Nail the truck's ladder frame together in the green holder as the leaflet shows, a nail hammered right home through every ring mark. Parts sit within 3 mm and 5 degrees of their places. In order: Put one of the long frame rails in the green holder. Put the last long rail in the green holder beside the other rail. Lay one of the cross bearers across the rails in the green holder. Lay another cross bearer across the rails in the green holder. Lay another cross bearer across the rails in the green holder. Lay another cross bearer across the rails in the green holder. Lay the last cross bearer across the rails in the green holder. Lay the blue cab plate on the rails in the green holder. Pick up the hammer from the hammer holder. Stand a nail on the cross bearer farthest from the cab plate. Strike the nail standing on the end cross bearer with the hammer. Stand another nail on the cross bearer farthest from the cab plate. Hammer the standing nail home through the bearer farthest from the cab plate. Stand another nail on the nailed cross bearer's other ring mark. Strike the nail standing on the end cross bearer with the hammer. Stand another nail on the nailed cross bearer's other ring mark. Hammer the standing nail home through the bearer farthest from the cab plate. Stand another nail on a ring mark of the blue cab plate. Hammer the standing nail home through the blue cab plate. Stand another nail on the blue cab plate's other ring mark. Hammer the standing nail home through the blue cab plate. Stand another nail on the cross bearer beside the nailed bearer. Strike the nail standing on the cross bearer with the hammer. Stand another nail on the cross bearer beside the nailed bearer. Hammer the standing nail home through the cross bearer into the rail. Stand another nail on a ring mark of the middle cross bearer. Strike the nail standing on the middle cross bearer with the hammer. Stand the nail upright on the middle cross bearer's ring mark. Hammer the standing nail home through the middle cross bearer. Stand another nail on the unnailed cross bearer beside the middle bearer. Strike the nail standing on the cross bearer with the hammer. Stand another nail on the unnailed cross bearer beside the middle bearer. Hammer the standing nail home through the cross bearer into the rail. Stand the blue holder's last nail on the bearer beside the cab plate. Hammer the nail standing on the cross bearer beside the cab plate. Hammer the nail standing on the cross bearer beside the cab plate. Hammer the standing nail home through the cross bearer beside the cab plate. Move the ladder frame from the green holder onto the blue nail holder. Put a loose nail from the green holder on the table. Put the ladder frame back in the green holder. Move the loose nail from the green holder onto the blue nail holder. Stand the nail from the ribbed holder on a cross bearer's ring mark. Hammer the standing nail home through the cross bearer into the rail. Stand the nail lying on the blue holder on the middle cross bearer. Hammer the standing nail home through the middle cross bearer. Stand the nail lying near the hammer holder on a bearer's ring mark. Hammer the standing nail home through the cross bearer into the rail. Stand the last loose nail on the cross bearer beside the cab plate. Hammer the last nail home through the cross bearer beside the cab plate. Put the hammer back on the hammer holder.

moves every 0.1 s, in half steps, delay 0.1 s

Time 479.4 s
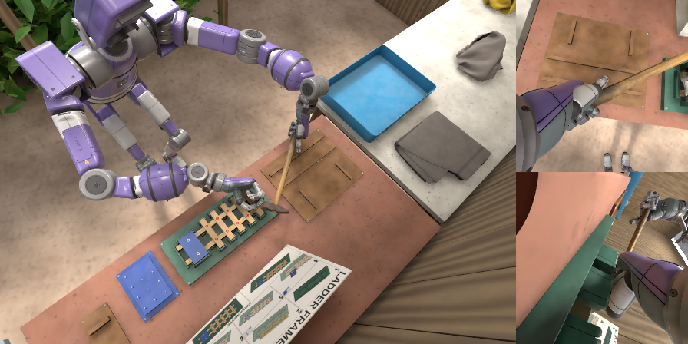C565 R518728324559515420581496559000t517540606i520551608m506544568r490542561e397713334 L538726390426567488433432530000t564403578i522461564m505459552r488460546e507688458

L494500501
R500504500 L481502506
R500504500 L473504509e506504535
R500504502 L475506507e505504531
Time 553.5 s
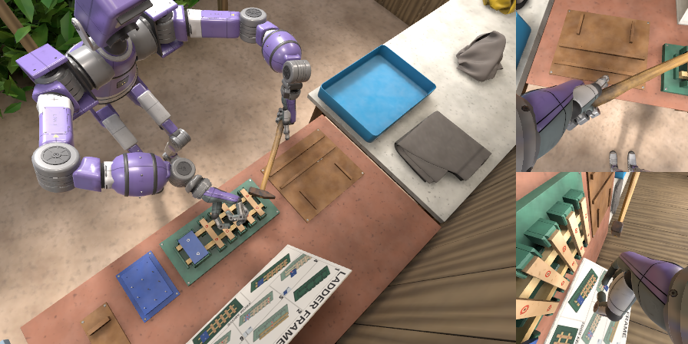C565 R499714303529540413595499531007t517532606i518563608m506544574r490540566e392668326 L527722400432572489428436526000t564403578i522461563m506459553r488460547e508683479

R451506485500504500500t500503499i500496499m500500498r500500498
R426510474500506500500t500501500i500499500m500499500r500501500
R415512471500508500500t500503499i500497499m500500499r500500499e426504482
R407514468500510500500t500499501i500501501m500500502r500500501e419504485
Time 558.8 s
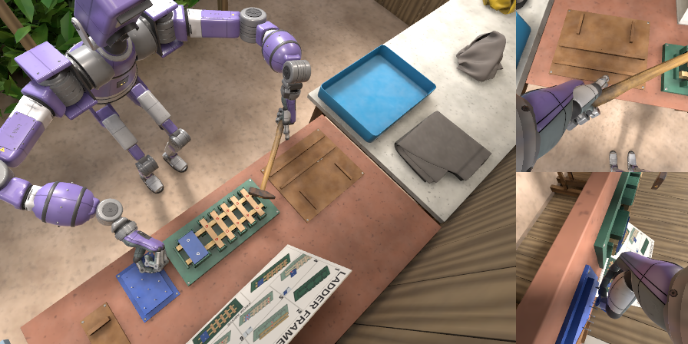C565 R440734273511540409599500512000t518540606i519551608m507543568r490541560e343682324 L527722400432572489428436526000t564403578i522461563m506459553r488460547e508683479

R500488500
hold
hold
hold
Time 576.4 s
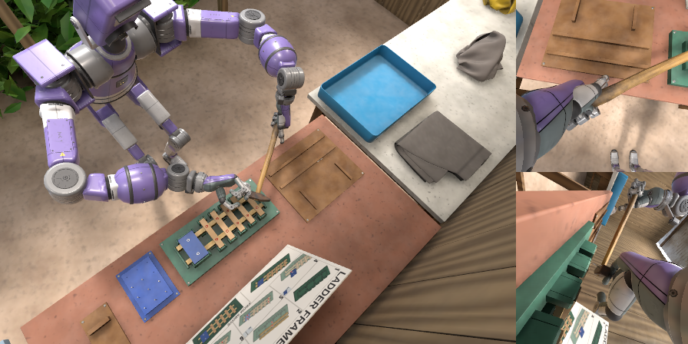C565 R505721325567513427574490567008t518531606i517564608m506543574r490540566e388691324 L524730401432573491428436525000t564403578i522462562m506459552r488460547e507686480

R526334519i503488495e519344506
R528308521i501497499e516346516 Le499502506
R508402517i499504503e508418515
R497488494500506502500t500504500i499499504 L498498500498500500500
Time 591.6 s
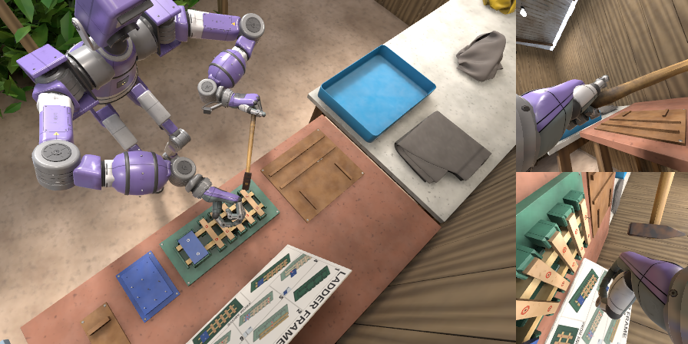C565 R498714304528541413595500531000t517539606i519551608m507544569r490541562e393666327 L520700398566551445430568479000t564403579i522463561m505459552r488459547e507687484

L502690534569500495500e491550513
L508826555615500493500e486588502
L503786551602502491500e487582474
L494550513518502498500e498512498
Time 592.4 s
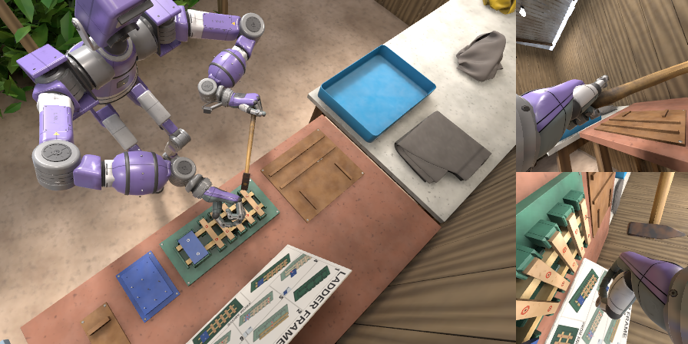C565 R498714304528541413595500531000t517539606i519551608m507544569r490541562e393666327 L519700398566551445430568479000t562403578i522463561m505459552r488459548e507688484

L502688534569500495500t502502501e490550515
L508822555614500492500e486586498
L502796553604500491500e489582475
L496556514518500498500e497516494
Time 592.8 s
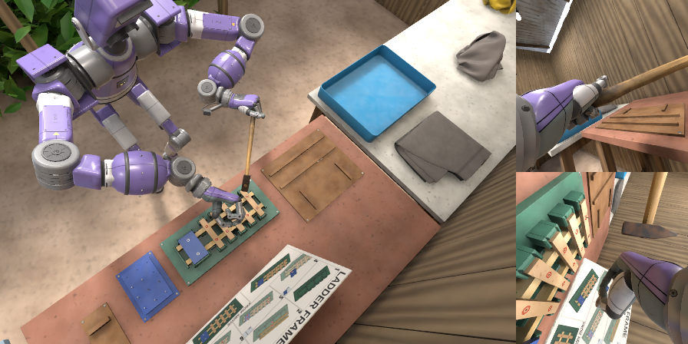C565 R498714304528541413595500531000t517539606i519551608m507544569r490541562e393666327 L520737405568567471433573511000t560398573i522462562m505460554r488461550e505701483

L496332477449500508500t509510511e508446523
L500200448411500508500e515412508
L494210449407500506500t500501503e514422479
L494436495480500502500t500500501e502482498
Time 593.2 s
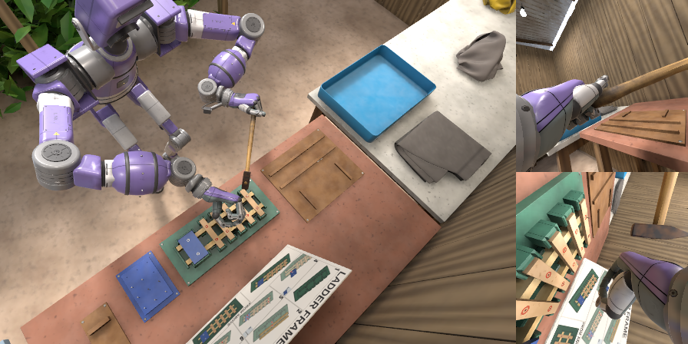C565 R498714304528541413595500531000t517539606i519551608m507544569r490541562e393666327 L520700398566551445430568480000t563403578i522463561m505459552r488459548e507688484

L502690534567500495500t501501501e492548515
L508826555615500493500t501503503e486588500
L502792553604502491500e487582474
L494556513518502498500e496516498
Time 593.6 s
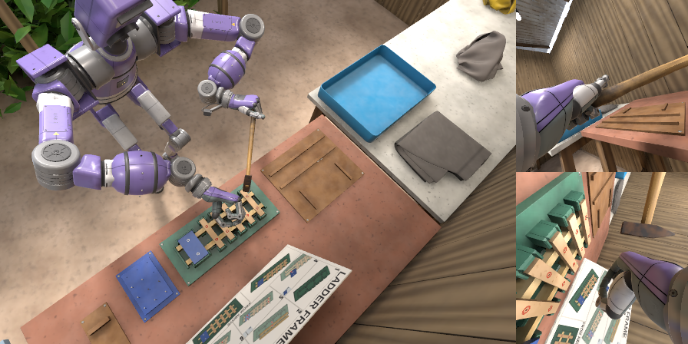C565 R498714304528541413595500531000t517539606i519551608m507544569r490541562e393666327 L520737405568568472432573511000t560398573i522462562m505460553r488461550e505701483

L495328475447500508500e508448523
L498198447409500508500e515412508
L494208449405500506500t499501503e515420477
L494438495482500500500t499500501e502482496
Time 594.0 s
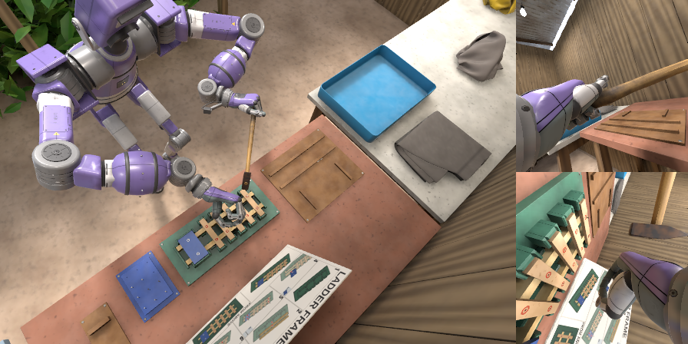C565 R498714304528541413595500531000t517539606i519551608m507544569r490541562e393666327 L519700398566551445430568479000t563403578i522463561m505459552r488459548e507688484

L502692534569500493500t501501501e492550517
L508826555614500492500t502503503e486588500
L504784551599502493500e487578472
L496556514520502500500e496514498
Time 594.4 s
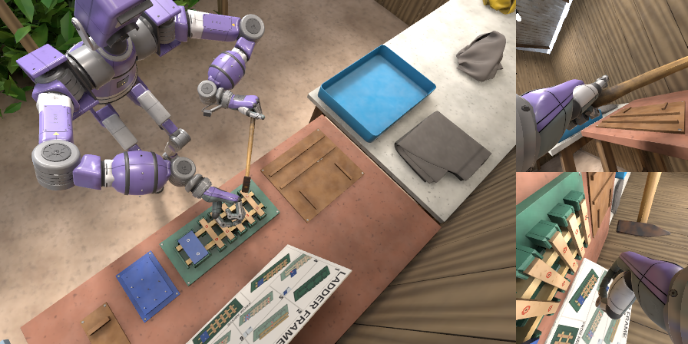C565 R498714304528541413595500531000t517539606i519551608m507544569r490541562e393666327 L520737405568567471433573510000t560398573i522462562m505460553r488461550e505701483

L496332479449498508500e508448523
L499200452409498508500e513416506
L494202449403500505500t500502503e514420479
L494444495484500500500t498500501e502484498
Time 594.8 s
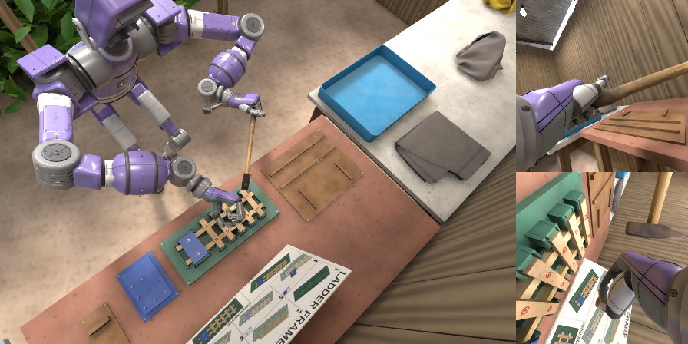C565 R498714304528541413595500531000t517539606i519551608m507544569r490541562e393666327 L520700398566551445430568479000t563402578i522463561m505459552r488459548e507688484

L502690534569500493500t501502502e492548517
L508824555615500493500e486586498
L503786551601500493500e487582470
L495550511518500500500e498514498
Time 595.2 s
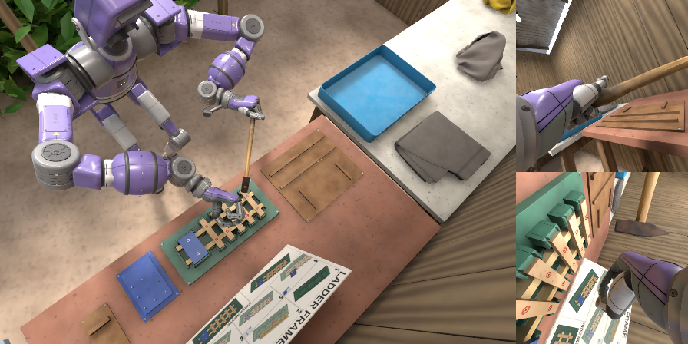C565 R498714304528541413595500531000t517539606i519551608m507544569r490541562e393666327 L520737405568567472433573511000t559398573i522462562m505460554r488461550e505701483

L496354481457500507500t509510511e507452525
L499336474457500503500e509448513
L497426490t501502502e504476500
Lt502502502
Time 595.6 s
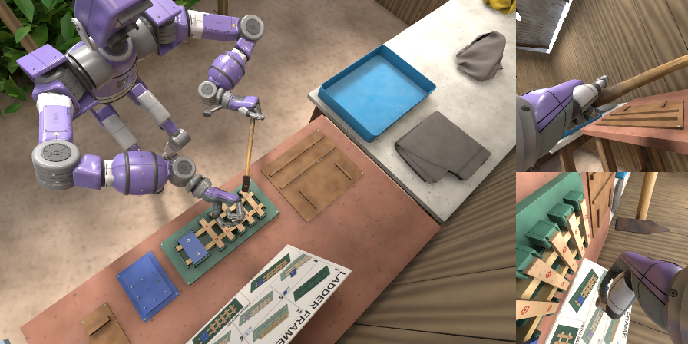C565 R498714304528541413595500531000t517539606i519551608m507544569r490541562e393666327 L519720402567562458431572496000t563403578i522463562m505459552r488459547e505695486

hold
L498476496490500501500
L499360474445500506500t500501501e505466492
L498280462417500509500e508444479
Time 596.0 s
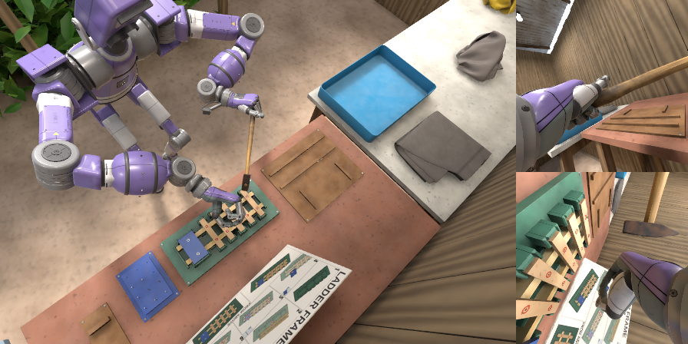C565 R498714304528541413595500531000t517539606i519551608m507544569r490541562e393666327 L519715401567560456431572493000t565404579i522463562m505459552r488459547e506691485

L497448494478500502500e502486498
L500694534565500497500e491552513
L506826553611498494500e487592494
L503788551600500491500e487584470
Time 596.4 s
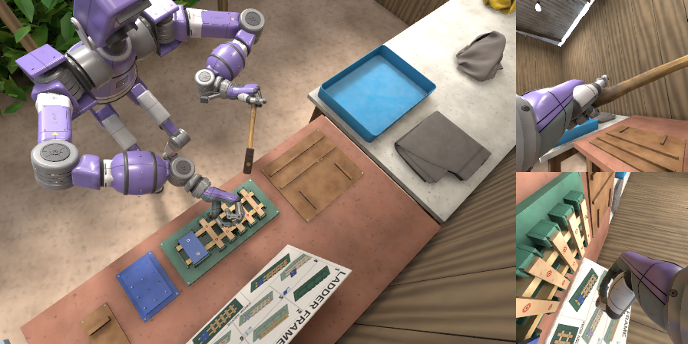C565 R498714304528541413595500531000t517539606i519551608m507544569r490541562e393666327 L520722402567563461431572498000t564403578i522463561m505459552r488459548e505698484

L496554514516502498500e496514498
L494328477447500508500e509444525
L498202447411500508500e515412506
L494206449405502506500t499501502e512422481
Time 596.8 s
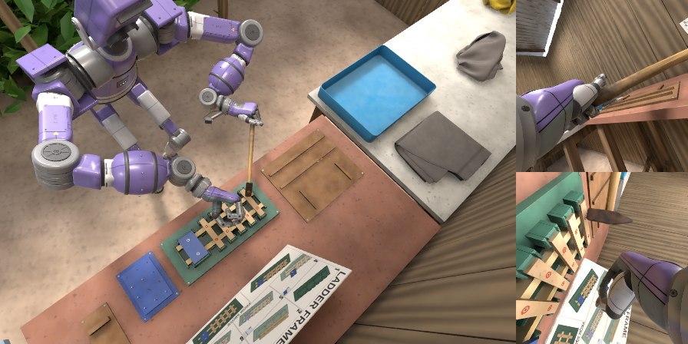C565 R498714304528541413595500531000t517539606i519551608m507544569r490541562e393666327 L520719402567560457430571492000t564403578i522464562m505459552r488459548e506692485

L494440495482502502500t499500501e500484500
L502688534567500495500t501502501e491550513
L508822553614500492500e486586496
L503794551604502491500e487582470
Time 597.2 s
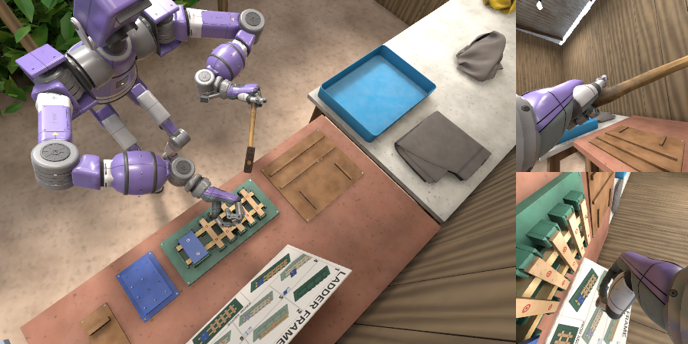C565 R498714304528541413595500531000t517539606i519551608m507544569r490541562e393666327 L520721402567562460431572496000t563403578i522463561m505459552r488459547e505697484

L496560514520500498500e498516498
L496328479449498508500e508446523
L499200452409498508500e515410506
L496202449403500505500t500501503e514418481
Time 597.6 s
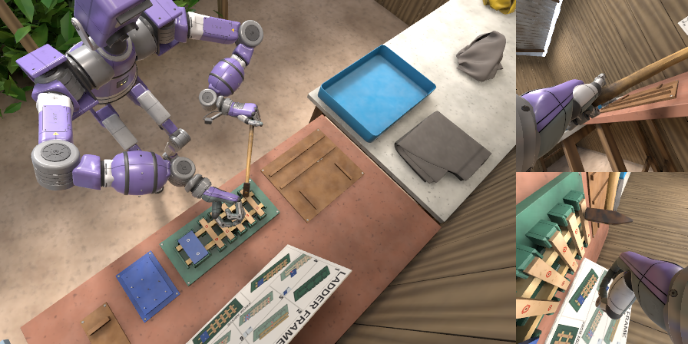C565 R498714304528541413595500531000t517539606i519551608m507544569r490541562e393666327 L520720402567561457430571493000t563403578i522464562m505459552r488459548e506692485

L495436493480500502500e504482500
L502694534569500495500t501501502e491552513
L508818553614500492500e486588498
L502794553606502491500e485584470
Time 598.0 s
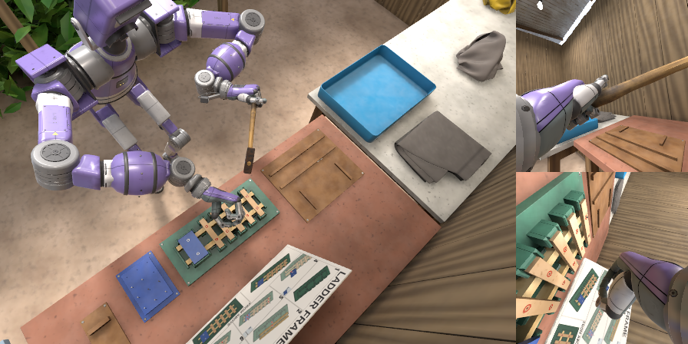C565 R498714304528541413595500531000t517539606i519551608m507544569r490541562e393666327 L520722402567563460431572496000t564403578i522463561m505459552r488459548e505698484

L496552514518502498500e496514498
L494332477447500508500e507448525
L498200447409500508500e515412508
L494202447403502505500t500502502e514418481
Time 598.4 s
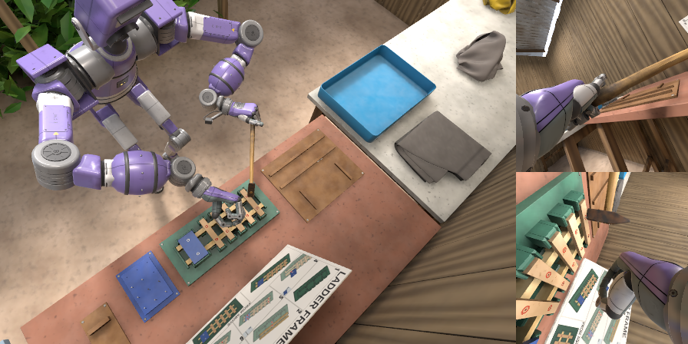C565 R498714304528541413595500531000t517539606i519551608m507544569r490541562e393666327 L520720402567561457430571493000t563403579i522463562m505459552r488459547e506692485

L495434493480502500500e502480500
L502692534567500493500t502502501e491552513
L508818555612500492500e486586496
L503784551601502493500e487580470
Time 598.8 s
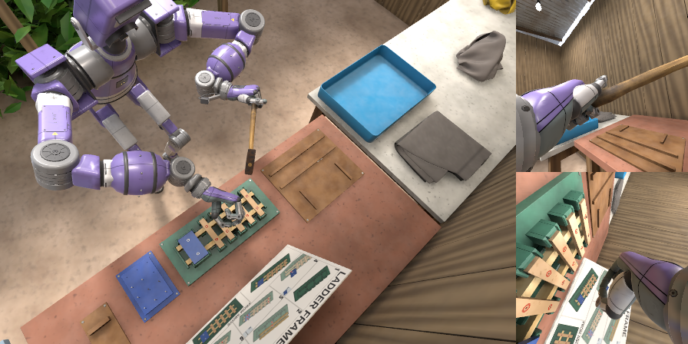C565 R498714304528541413595500531000t517539606i519551608m507544569r490541562e393666327 L520723402567563460431572497000t562403578i522463562m505459552r488459547e505698484

L494554513518500500500e498514500
L493328475447500508500e509446527
L498196445409500508500e515410508
L494208449405502504500t499501502e514420483
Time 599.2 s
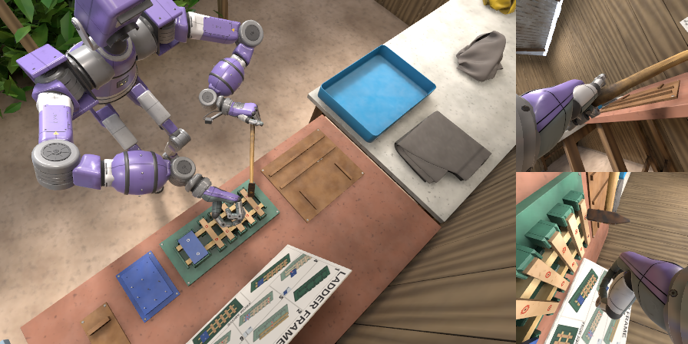C565 R498714304528541413595500531000t517539606i519551608m507544569r490541562e393666327 L520720402567561457430571492000t563403578i522463562m505459552r488459547e506692485

L494438495482502500500t500501501e502482502
L502686534567500495500e492548515
L508822555614500492500e485588494
L503784551600502491500t501502502e487580470
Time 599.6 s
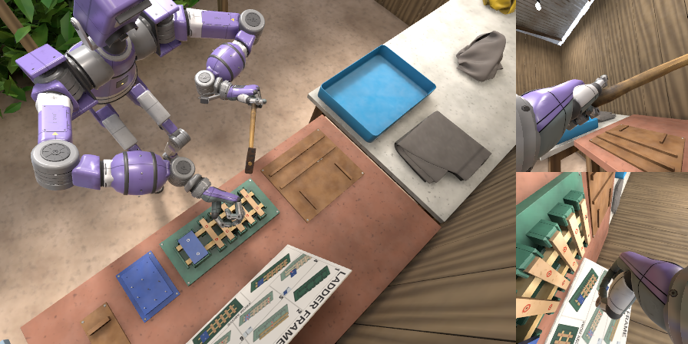C565 R498714304528541413595500531000t517539606i519551608m507544569r490541562e393666327 L520723402567563461430572497000t563403578i522463562m505459552r488459547e505697484

L496558514518500498500e498516498
L495328475447500508500t509510511e507448525
L497198449409500508500e515412510
L493208451405502506500t500501502e514420485
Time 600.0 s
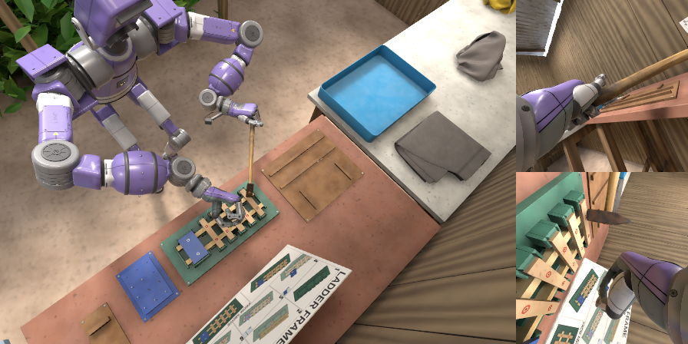C565 R498714304528541413595500531000t517539606i519551608m507544569r490541562e393666327 L520720402567561457430571493000t563403578i522464562m505459552r488459547e506692485

L495434493480502500500t500500501e502482500
L502686534567500493500t501501501e491550513
L508820555612500492500e486584496
L504784551599500493500e487580470
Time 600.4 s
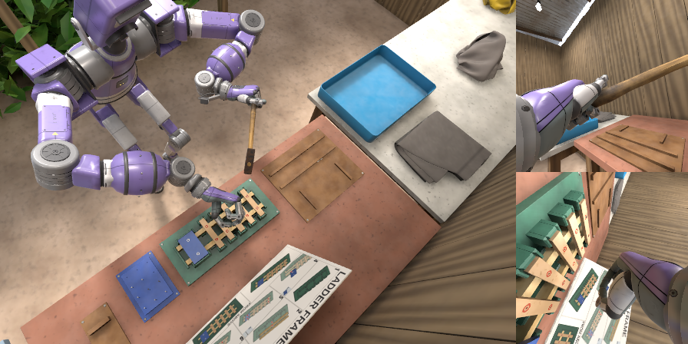C565 R498714304528541413595500531000t517539606i519551608m507544569r490541562e393666327 L520723402567563461431572498000t564403578i522463562m505459552r488459547e505698484

L497552512518500500500e496516498
L492350481455502507500e507450527
L497338475459502504500
L497424488484502500500t500502503
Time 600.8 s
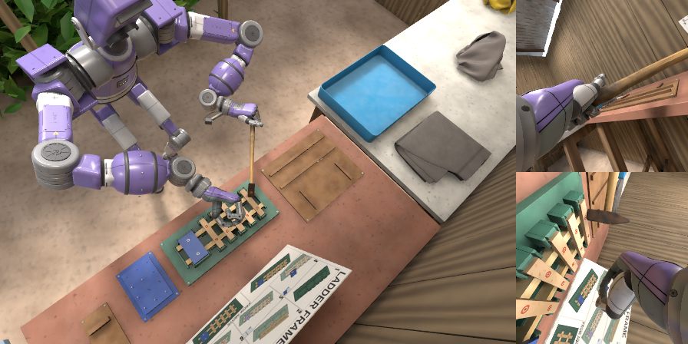C565 R498714304528541413595500531000t517539606i519551608m507544569r490541562e393666327 L519725403567562460431572497000t563402578i522463562m505459552r488459547e505695485

L500490500500500500500t501503503
hold
L500474498490500501500
L499360476447500504500t502501501e506464497
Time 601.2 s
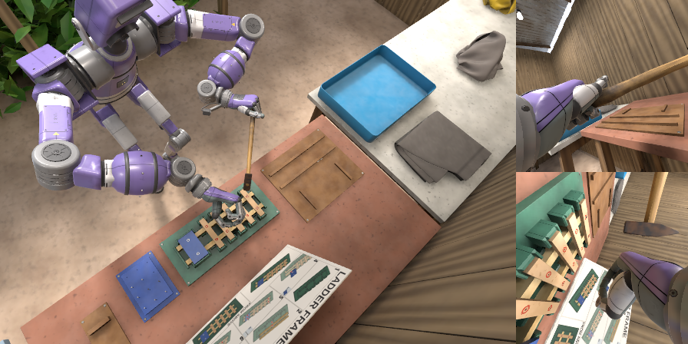C565 R498714304528541413595500531000t517539606i519551608m507544569r490541562e393666327 L519721402567562459431572496000t563403579i522463562m505459552r488459547e506694486

L496280461419500507500e510444481
L495448491478502502500e502486500
L502692532565500495500e491554513
L508824555612500492500e486588496
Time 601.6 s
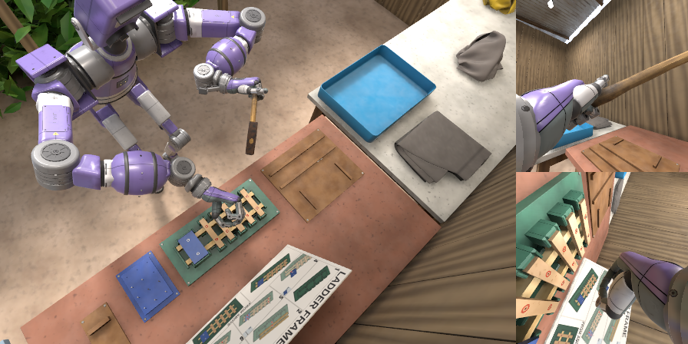C565 R498714304528541413595500531000t517539606i519551608m507544569r490541562e393666327 L519704399566554447430569483000t565403577i522462562m505459552r488459547e506693485

L503788551599502493500e487580470
L495552511516502500500e496514498
L494332479449500508500e505450525
L499202452410498510500e515414510
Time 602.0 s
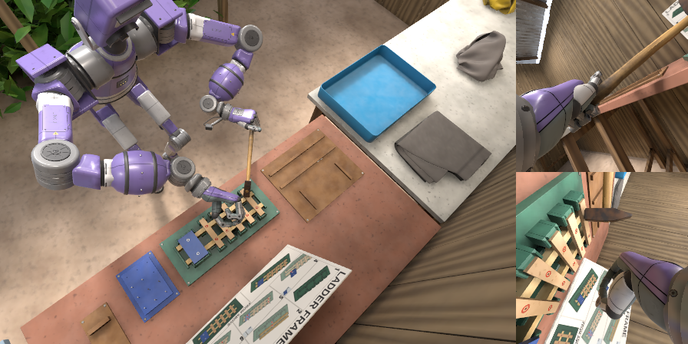C565 R498714304528541413595500531000t517539606i519551608m507544569r490541562e393666327 L519737405567566466432573506000t563400574i522461562m505459553r488460548e505697486

L496200449403500507500t499502503e514416481
L494442495482500500500e502484498
L502692534569500493500t501502502e492550515
L508820553614500492500e486586496
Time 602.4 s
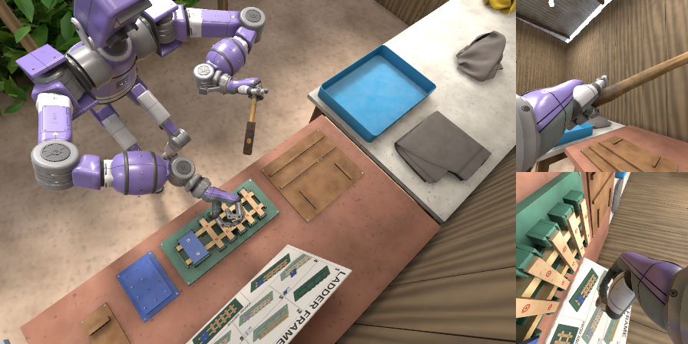C565 R498714304528541413595500531000t517539606i519551608m507544569r490541562e393666327 L519704399566553447430569482000t562402578i522463562m505459552r488459547e506692485

L502794553604502491500e485584468
L494556513518502498500t501501501e496516496
L494332477449500508500e507448525
L499202450411500508500e515412510
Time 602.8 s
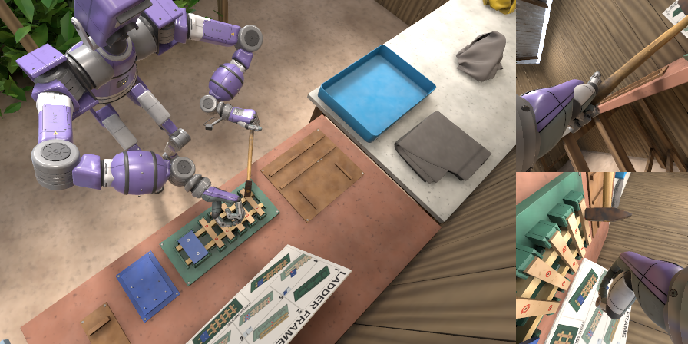C565 R498714304528541413595500531000t517539606i519551608m507544569r490541562e393666327 L519737405567566466432573506000t561399574i522461562m505459553r488461548e505697485

L494200449405500506500t499502502e516416484
L494438495482500502500e502482500
L502688534567500495500t502502502e491550513
L508822555614500492500e486588496
